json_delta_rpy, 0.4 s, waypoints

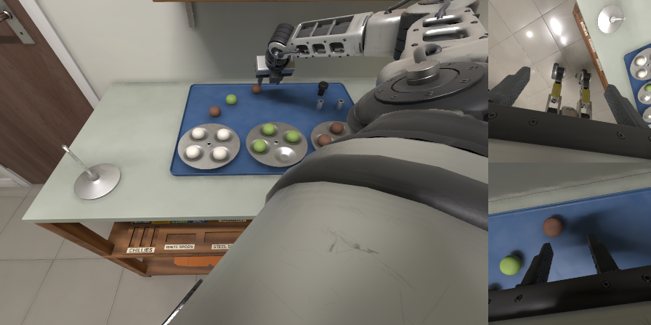R 441 -630 82, 39 -39 -83, -71 -70 0, 52. L 461 108 434, 0 0 -100, 0 -100 0, 110. Base. Head -51 52. Camera 87 -58 480, 39 -48 -79, -78 -63 0

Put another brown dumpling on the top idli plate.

{"right": {"position": {"x": 60.4, "y": -14.9, "z": -21.3}, "rotation": {"roll": 1.5, "pitch": 1.3, "yaw": 25.0}}, "head": {"pan": -0.1, "tilt": -0.1}}
